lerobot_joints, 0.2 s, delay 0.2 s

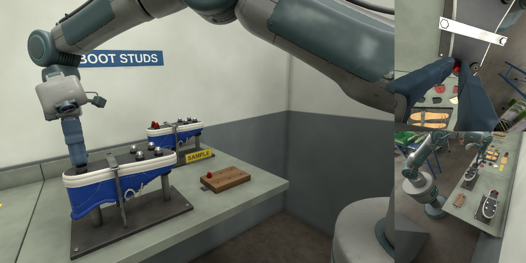R joints -29 49 56 5 81 -49, 616 346 191, -14 2 -99, -96 23 14, 14. Torso joints 135. Camera 88 420 353, 74 -63 -25, -66 -75 -7
{"j1.pos": -28.7, "j2.pos": 48.7, "j3.pos": 56.4, "j4.pos": 5.1, "j5.pos": 81.0, "j6.pos": -49.0, "grip.pos": 15, "t1.pos": 134.6}

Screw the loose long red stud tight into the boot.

{"j1.pos": -28.0, "j2.pos": 44.1, "j3.pos": 65.1, "j4.pos": 8.1, "j5.pos": 69.7, "j6.pos": 5.9, "grip.pos": 11, "t1.pos": 134.5}
